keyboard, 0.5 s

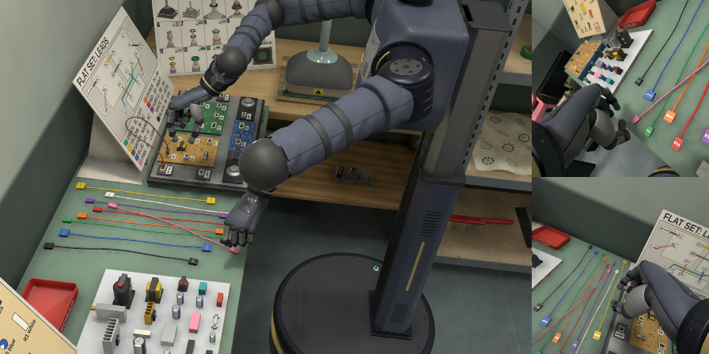R -139 932 1213, -3 94 -34, -100 0 10, 13, tips 14 27 124, 15 66 126, 6 44 74, -10 41 66, -22 39 60. L 8 1089 1024, 0 100 0, 58 0 82, 10, tips 18 -29 106, 18 -65 107, 6 -43 74, -10 -40 66, -21 -39 59. Base. Camera 1899, 5 65 76, 100 -7 0

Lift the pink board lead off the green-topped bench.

R> x1 L> f20 s1
